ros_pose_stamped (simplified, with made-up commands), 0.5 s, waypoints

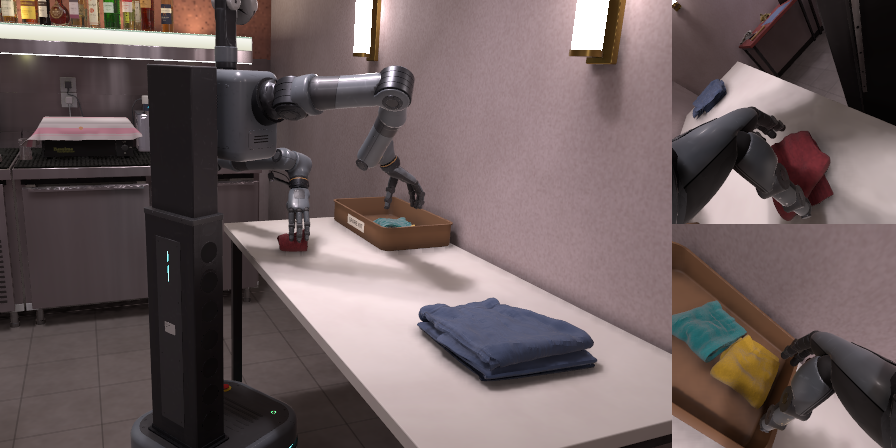R 492 -347 945, -1 0 -100, 88 -48 -1, 86, tips 16 -4 124, 28 98 125, 6 97 125, -17 97 121. L 223 -122 860, 4 3 -100, 71 71 5, 96, tips 17 13 122, 29 -106 123, 6 -107 125, -18 -107 121. Base. Camera -1183 -1324 1367, 78 58 -25, 60 -80 4
right_pose: {position: {x: 0.4923, y: -0.3471, z: 0.9451}, orientation: {x: -0.860, y: -0.510, z: 0.005, w: 0.004}}
right_gripper: {position: 0.0855}
right_thumb: {thumb_x: 0.0164, thumb_y: -0.0042, thumb_z: 0.1241}
right_index: {index_x: 0.0283, index_y: 0.0982, index_z: 0.1251}
right_middle: {middle_x: 0.0056, middle_y: 0.0974, middle_z: 0.1251}
right_ring: {ring_x: -0.0171, ring_y: 0.0974, ring_z: 0.1214}
left_pose: {position: {x: 0.2230, y: -0.1221, z: 0.8602}, orientation: {x: 0.382, y: 0.924, z: 0.021, w: 0.011}}
left_gripper: {position: 0.0960}
left_thumb: {thumb_x: 0.0172, thumb_y: 0.0129, thumb_z: 0.1219}
left_index: {index_x: 0.0291, index_y: -0.1062, index_z: 0.1234}
left_middle: {middle_x: 0.0056, middle_y: -0.1067, middle_z: 0.1246}
left_ring: {ring_x: -0.0180, ring_y: -0.1068, ring_z: 0.1208}
base: {forward: 0.0000, left: 0.0000, turn_left: 0.000}

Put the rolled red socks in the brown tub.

right_pose: {position: {x: 0.4923, y: -0.3470, z: 0.9451}, orientation: {x: -0.860, y: -0.510, z: 0.005, w: 0.004}}
right_thumb: {thumb_x: 0.0165, thumb_y: -0.0042, thumb_z: 0.1241}
right_index: {index_x: 0.0287, index_y: 0.0981, index_z: 0.1251}
right_middle: {middle_x: 0.0056, middle_y: 0.0977, middle_z: 0.1251}
right_ring: {ring_x: -0.0167, ring_y: 0.0977, ring_z: 0.1213}
left_pose: {position: {x: 0.2225, y: -0.1220, z: 0.8277}, orientation: {x: 0.382, y: 0.923, z: 0.033, w: 0.013}}
left_thumb: {thumb_x: 0.0173, thumb_y: 0.0127, thumb_z: 0.1224}
left_index: {index_x: 0.0295, index_y: -0.1061, index_z: 0.1235}
left_middle: {middle_x: 0.0056, middle_y: -0.1064, middle_z: 0.1245}
left_ring: {ring_x: -0.0178, ring_y: -0.1061, ring_z: 0.1213}
